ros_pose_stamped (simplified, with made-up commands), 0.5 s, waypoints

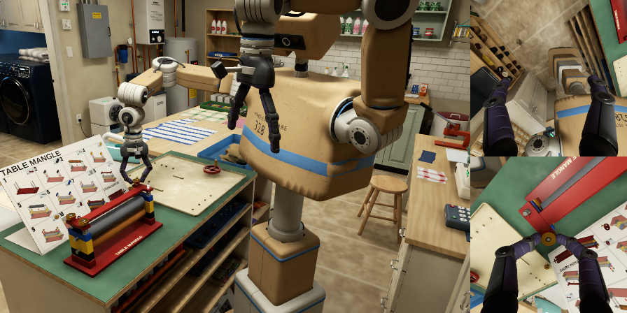R 415 -353 181, 1 0 -100, 98 -17 1, 21, tips 0 -19 146, 0 19 147. L 340 231 521, 0 0 -100, 0 -100 0, 126, tips 0 75 146, 0 -74 147. Base. Camera 704 741 725, -50 -78 -38, -85 53 4
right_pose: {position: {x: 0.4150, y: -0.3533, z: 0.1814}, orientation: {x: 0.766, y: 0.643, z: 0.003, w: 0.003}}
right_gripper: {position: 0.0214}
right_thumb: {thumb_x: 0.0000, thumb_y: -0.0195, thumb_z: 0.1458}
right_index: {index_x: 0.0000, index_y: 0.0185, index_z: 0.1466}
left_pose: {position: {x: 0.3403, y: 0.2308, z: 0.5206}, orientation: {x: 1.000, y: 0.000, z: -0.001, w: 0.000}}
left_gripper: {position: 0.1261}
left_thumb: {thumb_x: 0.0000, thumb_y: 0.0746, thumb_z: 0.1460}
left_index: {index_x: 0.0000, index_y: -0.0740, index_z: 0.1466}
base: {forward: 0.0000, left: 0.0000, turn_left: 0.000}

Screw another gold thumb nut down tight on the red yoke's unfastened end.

right_pose: {position: {x: 0.4150, y: -0.3538, z: 0.1813}, orientation: {x: 0.416, y: 0.910, z: 0.001, w: 0.003}}
right_gripper: {position: 0.0321}
right_thumb: {thumb_x: 0.0000, thumb_y: -0.0246, thumb_z: 0.1459}
right_index: {index_x: 0.0000, index_y: 0.0242, index_z: 0.1468}
left_pose: {position: {x: 0.3402, y: 0.2301, z: 0.5207}, orientation: {x: 1.000, y: 0.000, z: 0.000, w: 0.000}}
